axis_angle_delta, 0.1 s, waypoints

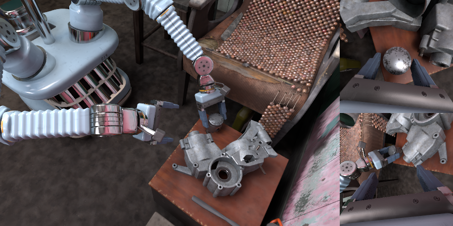R 686 -79 438, 33 70 -63, 29 -71 -64, 94. L 768 107 295, 51 -27 -81, -47 -88 0, 73. Camera 889 -380 997, -33 48 -81, 82 57 0

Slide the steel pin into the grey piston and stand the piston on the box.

right position: 0.1 0.1 0.1; rotation: 0.57 0.73 0.38 0.5
left position: 0.0 0.0 0.1; rotation: -0.25 -0.27 -0.93 0.5; gripper: 7.8
